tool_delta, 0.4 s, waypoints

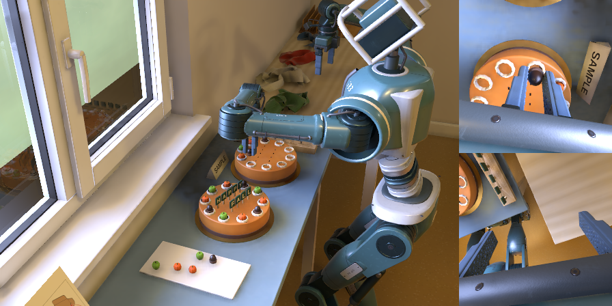R 339 766 1898, 0 100 0, 50 0 87, 110. L 59 941 1593, -1 100 0, -87 -1 49, 21. Base. Camera 1070, -1 51 86, 100 1 0

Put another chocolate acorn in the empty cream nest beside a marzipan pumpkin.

R500499501500500500500 L480504540500499500498 B499500500
